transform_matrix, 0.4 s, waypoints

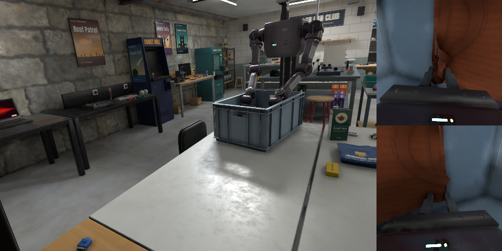R 561 -104 45, 35 -1 -94, 93 -4 35, 30. L 570 111 44, 35 -1 -94, -94 4 -35, 30. Base. Camera 2002 687 589, -70 -65 -30, -66 75 -8
right matrix: 0.046 0.935 0.353 0.561 0.999 -0.045 -0.012 -0.104 0.004 0.353 -0.936 0.045; gripper: 0.030
left matrix: -0.043 -0.936 0.349 0.570 -0.999 0.041 -0.014 0.111 -0.001 -0.349 -0.937 0.044; gripper: 0.030
base: 0.000 0.000 0.000

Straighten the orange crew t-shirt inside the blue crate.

right matrix: 0.047 0.889 0.456 0.601 0.999 -0.042 -0.021 -0.105 0.000 0.457 -0.890 0.045
left matrix: -0.043 -0.892 0.450 0.611 -0.999 0.039 -0.019 0.110 0.000 -0.450 -0.893 0.044
